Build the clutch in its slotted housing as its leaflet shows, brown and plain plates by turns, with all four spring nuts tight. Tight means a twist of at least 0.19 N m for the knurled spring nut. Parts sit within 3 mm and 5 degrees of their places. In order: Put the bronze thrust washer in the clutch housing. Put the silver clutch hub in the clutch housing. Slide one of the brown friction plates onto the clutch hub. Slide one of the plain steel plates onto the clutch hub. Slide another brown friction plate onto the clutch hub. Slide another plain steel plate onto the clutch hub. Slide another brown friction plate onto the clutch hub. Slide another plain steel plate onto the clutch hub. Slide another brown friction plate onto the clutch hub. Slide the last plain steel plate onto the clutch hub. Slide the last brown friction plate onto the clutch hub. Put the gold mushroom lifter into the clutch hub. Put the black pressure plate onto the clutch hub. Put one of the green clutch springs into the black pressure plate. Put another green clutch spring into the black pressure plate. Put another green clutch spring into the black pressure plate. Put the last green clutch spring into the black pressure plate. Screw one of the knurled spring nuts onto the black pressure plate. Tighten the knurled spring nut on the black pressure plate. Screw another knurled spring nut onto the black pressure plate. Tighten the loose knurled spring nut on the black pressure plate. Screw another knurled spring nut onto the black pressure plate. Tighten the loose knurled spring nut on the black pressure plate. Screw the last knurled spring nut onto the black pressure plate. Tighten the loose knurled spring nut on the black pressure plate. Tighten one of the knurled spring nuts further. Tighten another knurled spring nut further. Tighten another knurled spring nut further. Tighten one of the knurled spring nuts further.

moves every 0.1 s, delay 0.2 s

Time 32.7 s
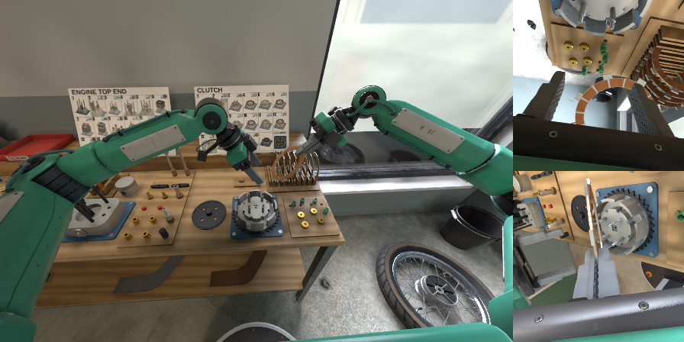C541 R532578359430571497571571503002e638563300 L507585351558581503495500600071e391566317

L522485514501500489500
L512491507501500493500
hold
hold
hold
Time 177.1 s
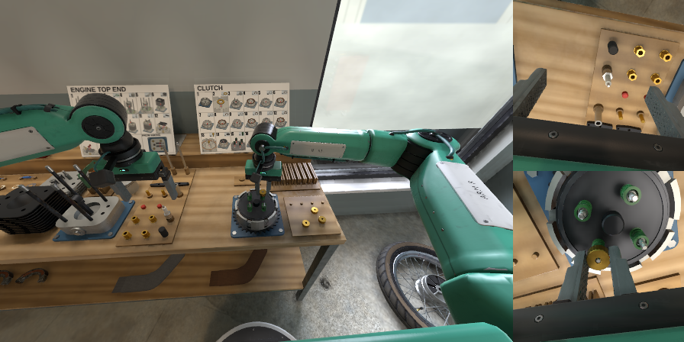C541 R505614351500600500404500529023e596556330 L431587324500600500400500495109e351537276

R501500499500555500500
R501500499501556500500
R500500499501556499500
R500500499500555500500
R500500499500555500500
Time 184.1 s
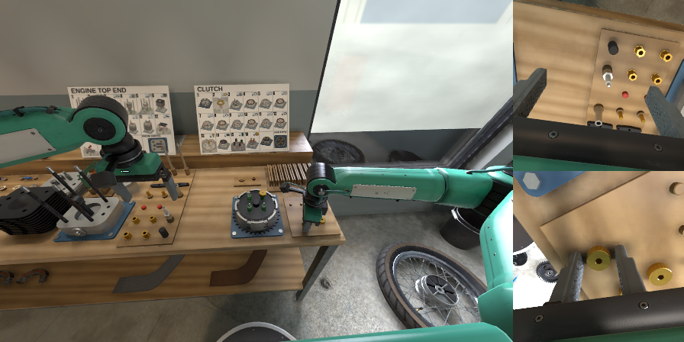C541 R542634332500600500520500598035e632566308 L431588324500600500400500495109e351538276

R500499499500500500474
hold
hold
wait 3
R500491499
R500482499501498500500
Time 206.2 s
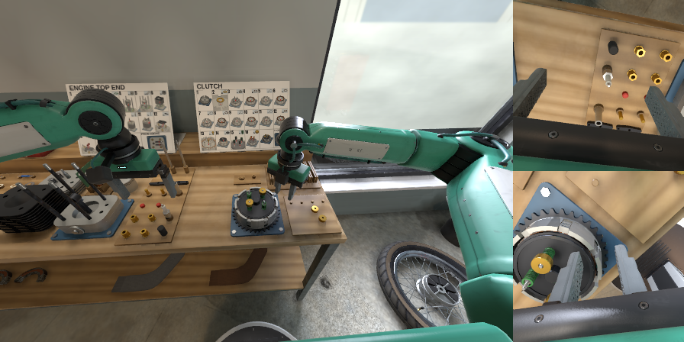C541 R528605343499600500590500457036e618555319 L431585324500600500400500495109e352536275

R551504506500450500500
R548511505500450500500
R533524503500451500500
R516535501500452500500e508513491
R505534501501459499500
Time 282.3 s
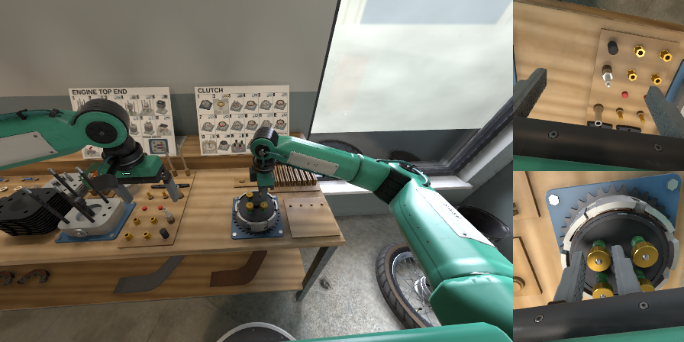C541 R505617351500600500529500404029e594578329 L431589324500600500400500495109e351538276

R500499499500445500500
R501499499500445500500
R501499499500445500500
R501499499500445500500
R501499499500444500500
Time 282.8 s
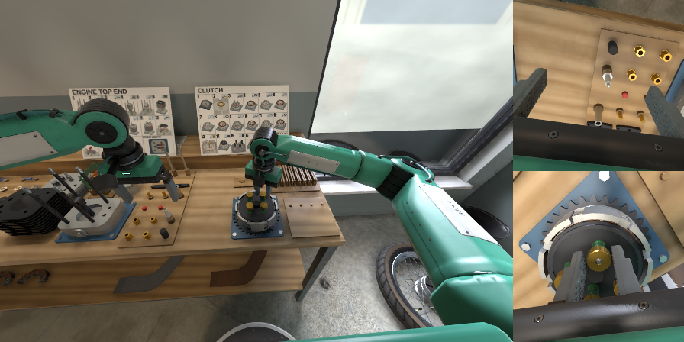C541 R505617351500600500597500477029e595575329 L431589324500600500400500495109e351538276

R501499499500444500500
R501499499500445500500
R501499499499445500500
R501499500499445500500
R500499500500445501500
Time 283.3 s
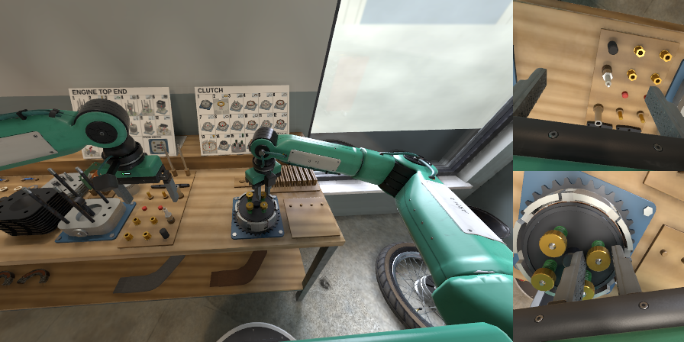C541 R505617351500600500569499573029e595572330 L431589324500600500400500495109e351538276

R501499499500445501500
R501499499500445500500
R501499499500445500500
R500499499500445500500
R501499499500445500500
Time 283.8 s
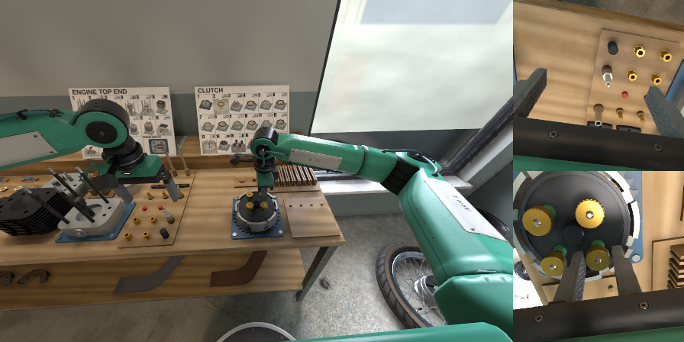C541 R505617351500600500472500596029e596570330 L431589324500600500400500495109e351538276

R501499499500444500500
R501499499500444500500
R501499499500445500500
R501499499500445500500
R501499499500445500500
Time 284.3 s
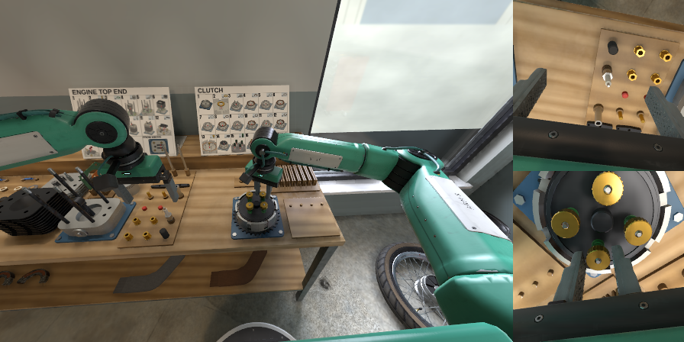C541 R505617351500600500401500513029e596568330 L431589324500600500400500495109e351538276

R500499499500445500500
R500499499500445500500
R501499499500445500500
R501500499500452500480
R501500499500491500500e498496501
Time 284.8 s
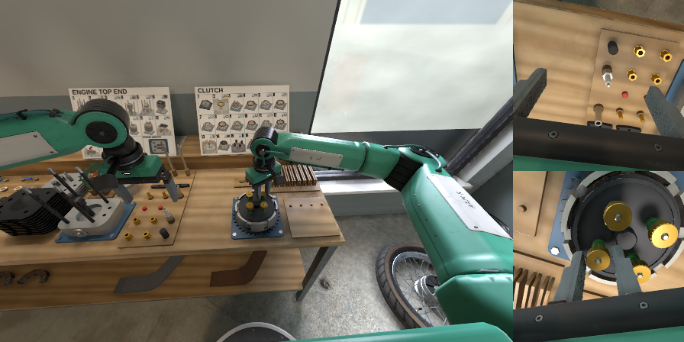C541 R505616351500600500431500427029e596567330 L431589324500600500400500495109e351538276

R501499499500533500500
R501499499500552500500
R501499499500556500500
R501499499500556500500
R501499499500555500500
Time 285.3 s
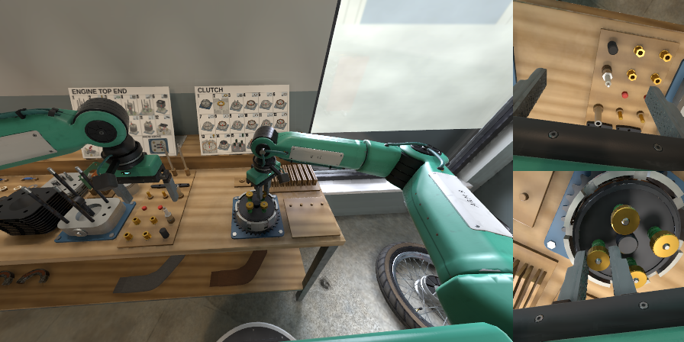C541 R505616351500600500415500447023e596566330 L431589324500600500400500495109e351537276

R501500500501556500500
R501500500501556500500
R501500500500556500500
R501500499500556500500
R501500499501556500500
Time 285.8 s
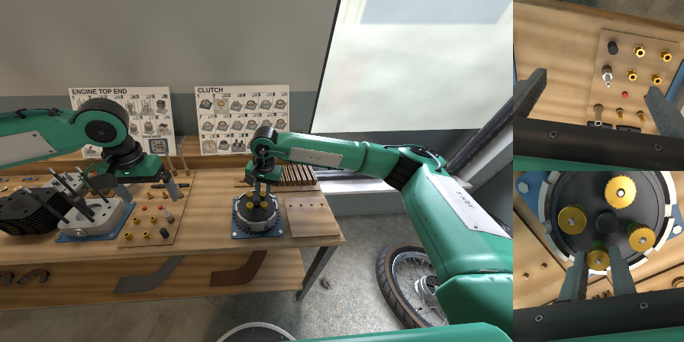C541 R505616351500600500417500556023e596568330 L431589324500600500400500495109e351537276

R501500499501556500500
R501500499501556500500
R501500500501556500500
R500500500500556501500
R500500500500556501500
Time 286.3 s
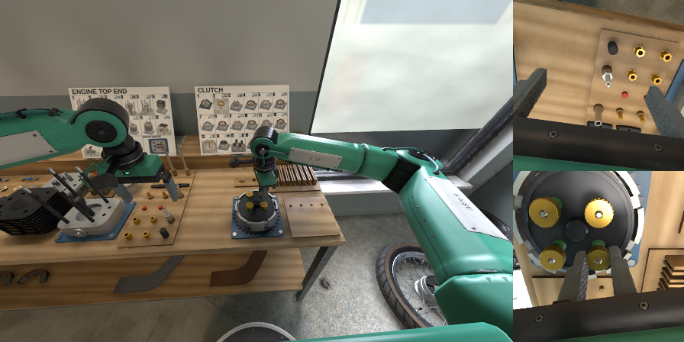C541 R505616351500600500507500600023e596570330 L431589324500600500400500495109e351537276

R501500500501556500500
R501500499501556500500
R501499499501556500500
R501499499500556500500
R501499499500556500500
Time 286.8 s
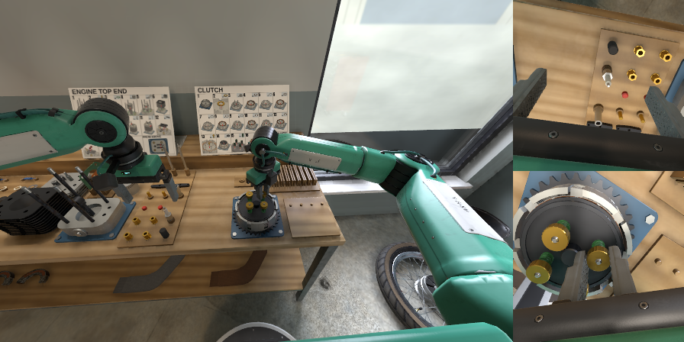C541 R505616351500600500585500553024e596573330 L431589324500600500400500495109e351537276

R501500499500557500500
R501500499500557500500
R501500500500557500500
R501500500500556500500
R501499499500556500500
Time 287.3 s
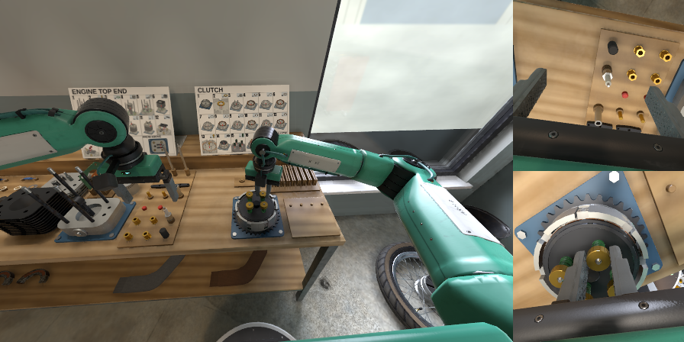C541 R505616351500600500588500453024e595576329 L431589324500600500400500495109e351537276

R500499499500556500500e498503500
R500499499500553500500
R500500499500533500500
hold
hold
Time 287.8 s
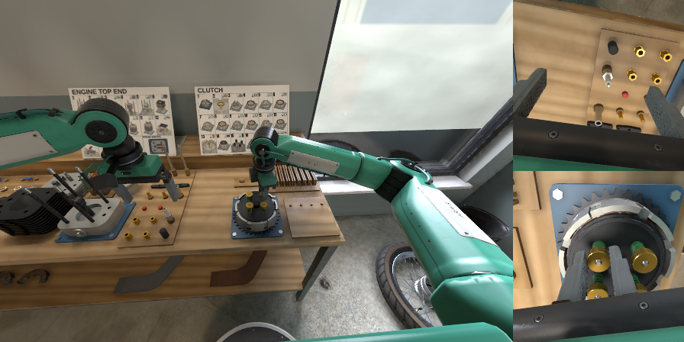C541 R505616351500600500510500400024e594578329 L431589324500600500400500495109e351537276

hold
R501500499500501500514
R501500499500501500507
hold
hold
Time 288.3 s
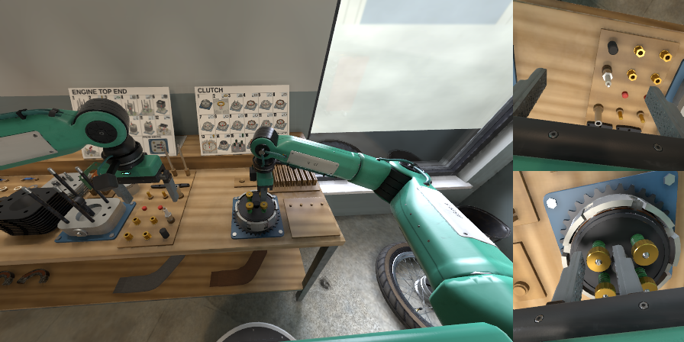C541 R505617351500600500505500400030e594578329 L431589324500600500400500495109e351537276

R500498499501492500500
R500497499501479500500
R501497499500465500500
R501496499499452500500
R501495499500446500500
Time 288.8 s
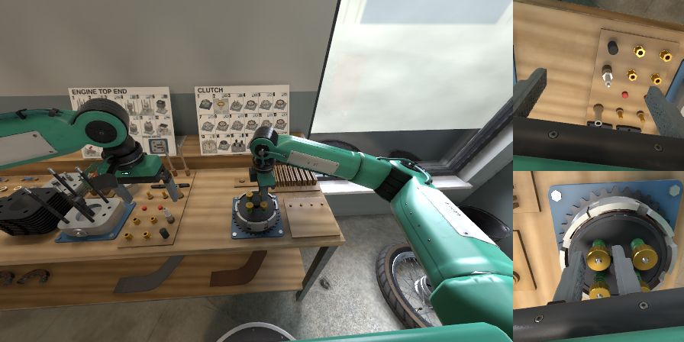C541 R505616351500600500535500406030e595577329 L431589324500600500400500495109e351537276

R501494499500444500500
R501493499500444500500
R501494500500444500500
R500494499500444500500
R500494498500444500500
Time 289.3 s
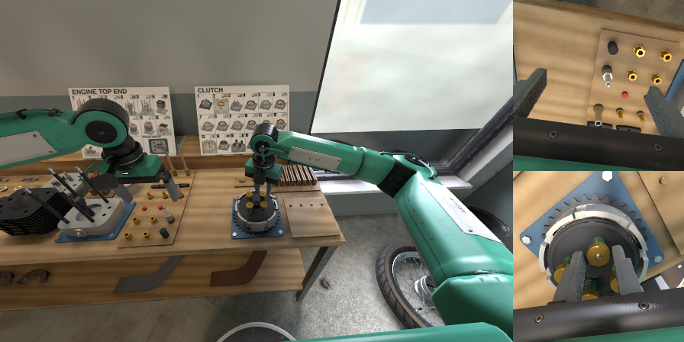C541 R505613351500600500599500483030e595573330 L431589324500600500400500495109e351537276

R499494497500444501504
R498494496500444501500
R495495493500444500500
R492497489500444500500
R489499486500444500500
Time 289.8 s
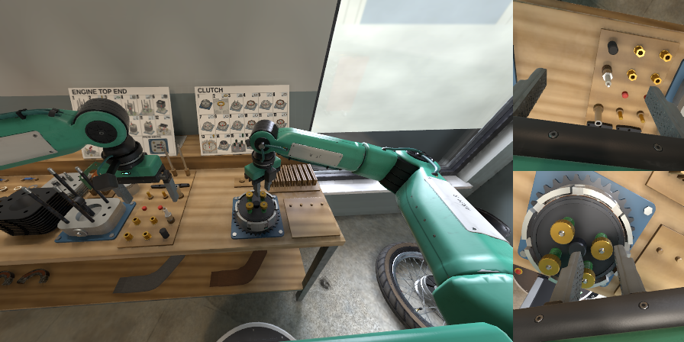C541 R503611349500600500563500578034e594569330 L431589324500600500400500495109e351537276

R486499483500444500500
R486499482500444500500
R487500483500444500500
R490501486500445500500
R494502491500445500500
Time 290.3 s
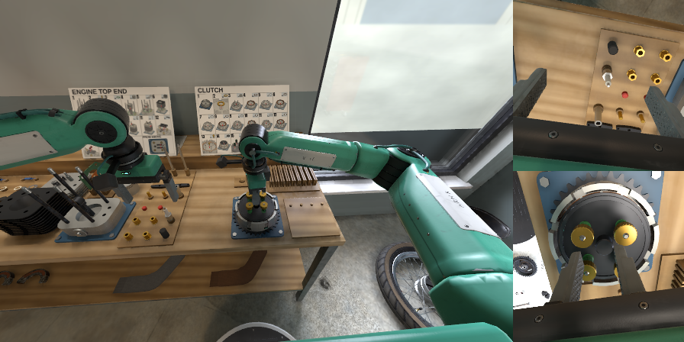C541 R496611340500600500453500588034e589568332 L431589324500600500400500495109e352537276

R497503494500444500500
R499504497500444500500
R500504498500444500500
R500504499500444500500
R501504499500444500500
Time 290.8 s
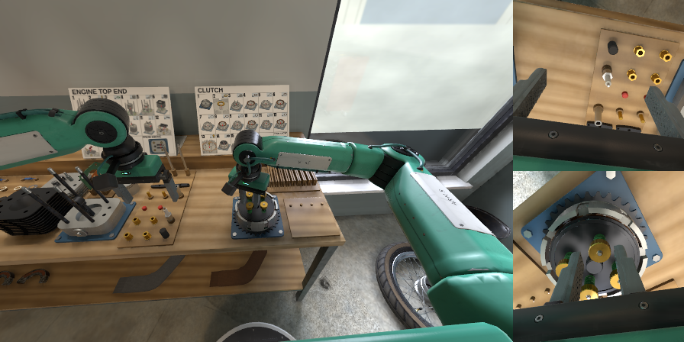C541 R494613338500600500400500502034e587568333 L431589324500600500400500495109e351537276

R501504499500445500500
R501504499500445500500
R501504499500445499500
R501503499500449499500
R501502499500457500500
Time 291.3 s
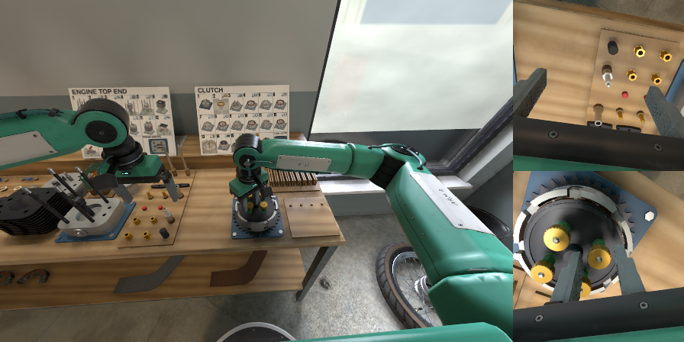C541 R494616338500600500440500420034e587568333 L431589324500600500400500495109e351537276

R501501499500483500476
R501500499500522500500
R501499499500547500500
R501499499500555501500
R501499500500556500500
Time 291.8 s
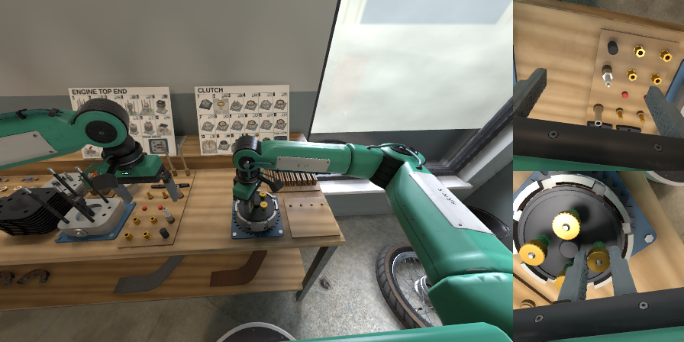C541 R494616338500600500432500426023e587568333 L431589324500600500400500495109e352537276

R501499500500556500500
R501500500501555500500
R502500500501555500500
R502499500501556500500
R502500500501556500500
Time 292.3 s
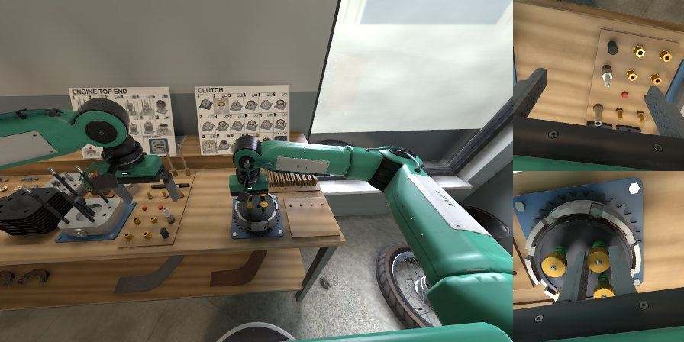C541 R494616338500600500401500511023e587570333 L431589324500600500400500495109e352537276

R502500500500556500500
R502500500500556500500
R502500500500556499500
R503500500500556499500
R503500499501556500500
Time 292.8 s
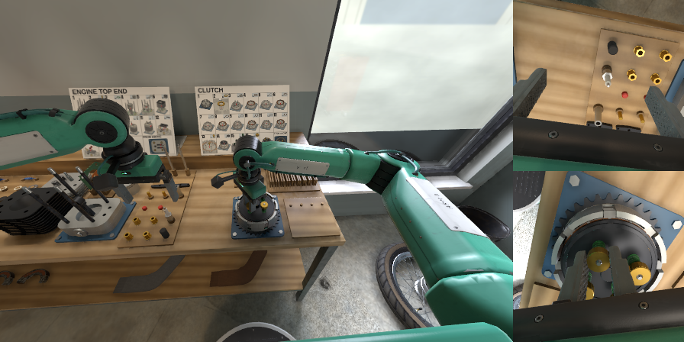C541 R494616338500600500460500592023e587573332 L431589324500600500400500495109e352537276

R503500499501556500500
R503500499500555499500
R502500499500555499500
R502500499500556499500e499503500
R502500499500556500500e502491501
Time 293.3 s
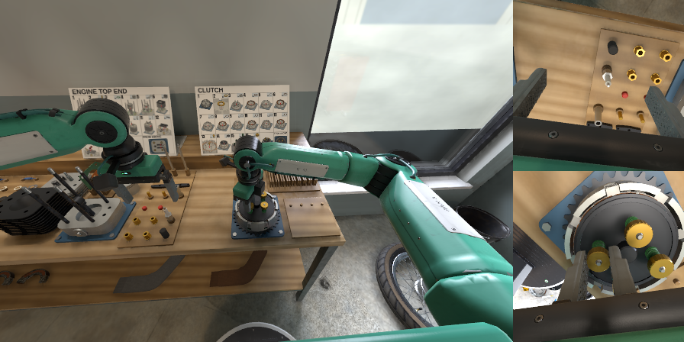C541 R494616338500600500559500581023e586576332 L431589324500600500400500495109e352537276

R502499499500556500500
R502499499500557500500e500498500
R502499500500557499500
R502499500500556499500
R502500499501556499500
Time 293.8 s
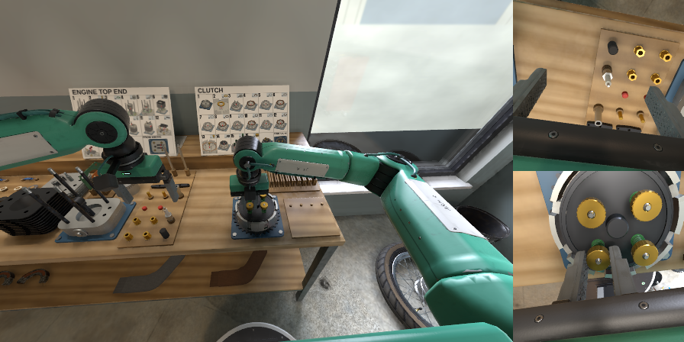C541 R494617338499600500599501489024e587575332 L431589324500600500400500495109e352538276

R502500499501556499500
R502500499500556500500
R501499499500557500500
R501499499500545500500
R501500498500521500500
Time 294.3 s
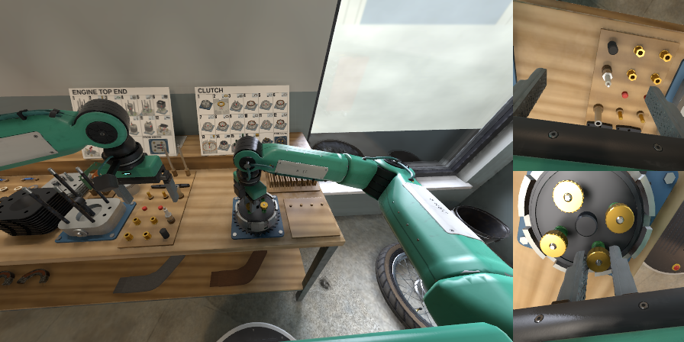C541 R494617339500600501540501408024e586578332 L431589324500600500400500495109e351538276

hold
hold
R501499499499501500514
R501499499499501500507
R500499499500499500500
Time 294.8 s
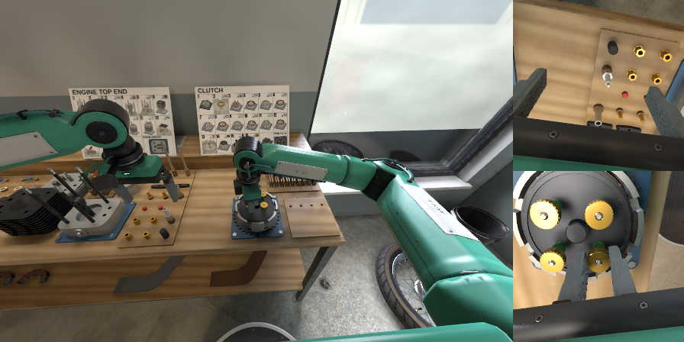C541 R494617338500600500523500403036e586579331 L431589324500600500400500495109e351538276

R500499499500487500500
R501498499500473500500
R501497499500460500500
R501495499500451500500
R501494499500448500500
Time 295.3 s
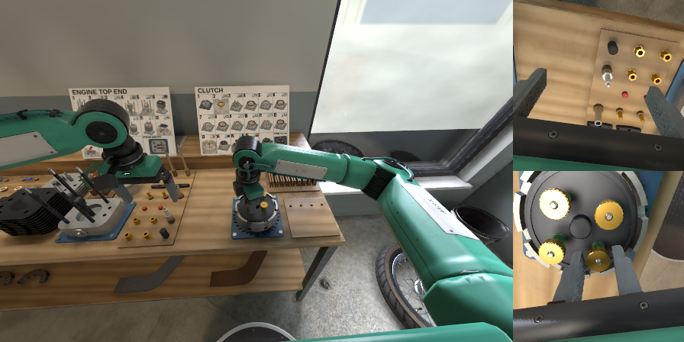C541 R494616338500600500557500418030e586577332 L431589324500600500400500495109e351538276

R501494499500447500500
R501495499500447500500
R501494500500447500500
R501494500500446500500
R501494500500446500504
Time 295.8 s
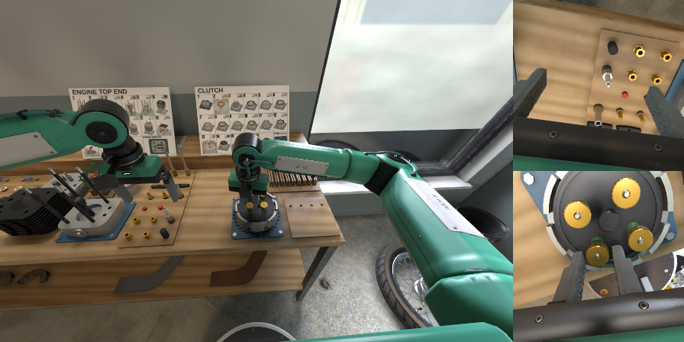C541 R494613338500600500600500503030e586573332 L431589324500600500400500495109e351538276

R501495501499447500500
R501495503499447500500
R500496507500447501500
R500497510500447501500
R500498514500447500500
